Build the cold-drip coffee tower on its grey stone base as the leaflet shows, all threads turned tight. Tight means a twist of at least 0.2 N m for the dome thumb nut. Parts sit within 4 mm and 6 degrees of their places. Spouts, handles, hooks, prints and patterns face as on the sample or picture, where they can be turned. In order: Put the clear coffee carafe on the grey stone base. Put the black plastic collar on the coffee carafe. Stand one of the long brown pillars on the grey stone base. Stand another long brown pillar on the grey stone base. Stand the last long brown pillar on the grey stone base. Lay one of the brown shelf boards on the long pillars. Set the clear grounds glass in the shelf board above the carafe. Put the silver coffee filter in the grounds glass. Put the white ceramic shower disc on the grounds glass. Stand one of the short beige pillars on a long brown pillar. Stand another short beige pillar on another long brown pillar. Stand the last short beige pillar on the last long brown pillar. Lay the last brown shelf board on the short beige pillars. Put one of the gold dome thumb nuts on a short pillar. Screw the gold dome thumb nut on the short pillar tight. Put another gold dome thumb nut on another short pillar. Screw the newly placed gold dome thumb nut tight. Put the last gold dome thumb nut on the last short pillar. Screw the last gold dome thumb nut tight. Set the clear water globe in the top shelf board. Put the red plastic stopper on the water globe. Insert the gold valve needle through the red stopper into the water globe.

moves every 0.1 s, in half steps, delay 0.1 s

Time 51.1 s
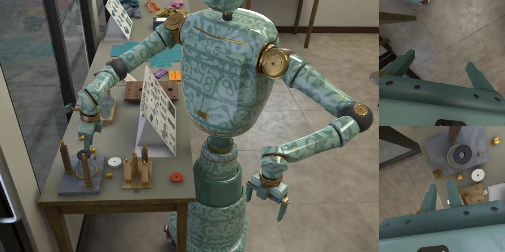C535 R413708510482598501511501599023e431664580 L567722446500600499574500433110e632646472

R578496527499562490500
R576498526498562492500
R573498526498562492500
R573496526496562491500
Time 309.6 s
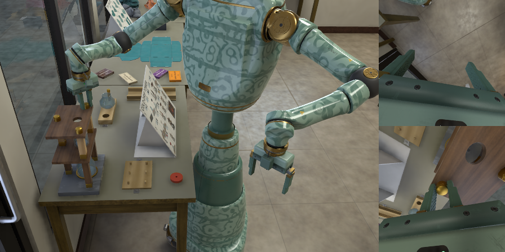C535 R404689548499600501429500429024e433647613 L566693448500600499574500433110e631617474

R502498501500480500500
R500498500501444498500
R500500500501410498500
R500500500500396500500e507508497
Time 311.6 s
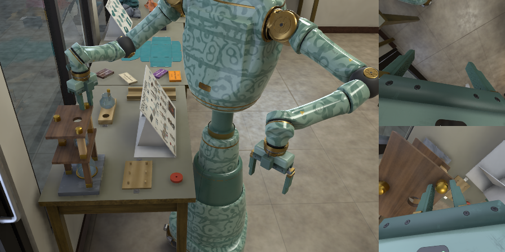C535 R404689548500600500538500593034e437651609 L566693448500600499574500433110e631617474

R502498501500392500500
R499498502500392500500e507506497
R499500502500392500500
R502500501500392500500
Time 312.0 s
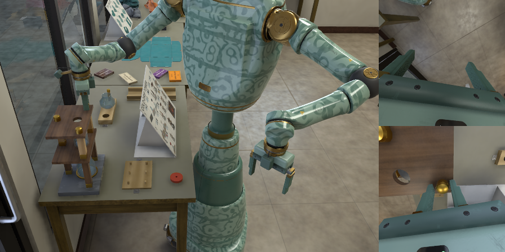C535 R404689548500600501458500591034e438652608 L566693448500600499574500432110e631617474

R502500501500392500500e507506497
R500500500500392500500
R500500500500392500500
R500500500500392500500e504504498
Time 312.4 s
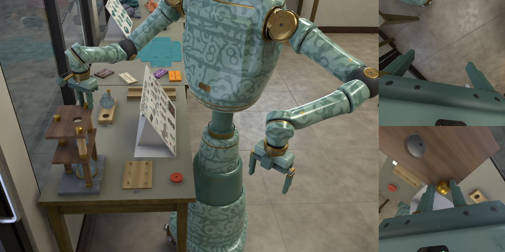C535 R404689548500600501409500542034e439653608 L566693448500600499574500433110e631617474

R500500500500400500500
R502498501500438500500
R500498500500478500500
hold
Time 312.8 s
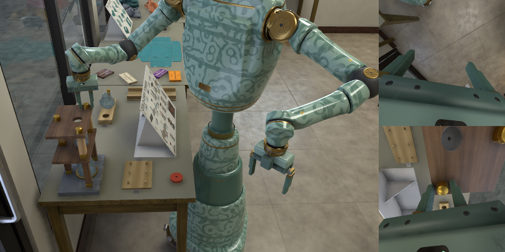C535 R404689548499600501403500475034e439653608 L566693448500600499574500432110e631617474

hold
R502498501500500500466
hold
hold
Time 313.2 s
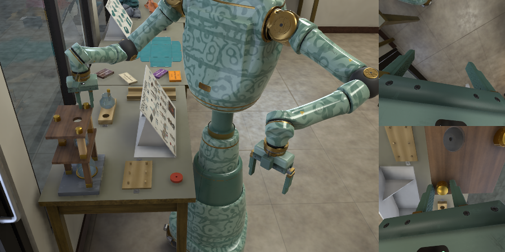C535 R404689548500600501403500474026e439653608 L566693448500600499574500432110e631617474

hold
R499502502
R499506502
R502510501500508500500
R502510501500546500500e508508498
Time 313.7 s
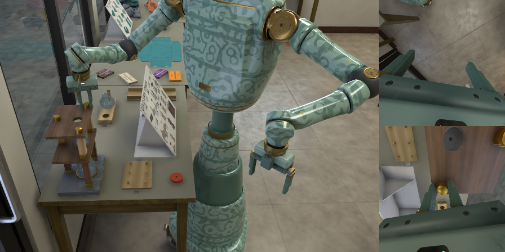C535 R404689548500600501403500474025e439653608 L567693448500600499574500433110e631617474

R502510501500588500500e507508500
R502510501500606500500e503504502
R502510501500610500500e502504504
R502510501498610499500e503504502
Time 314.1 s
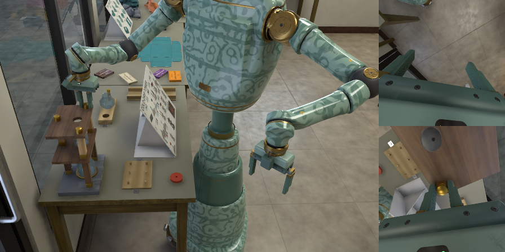C535 R404689548499600500404499527025e440654607 L567693449500600499574500432110e631617474

R502510501498612499500e503504502
R503510502501612498500e502502501
R503510502501610498500e501502503
R503510499500610500500e501502503
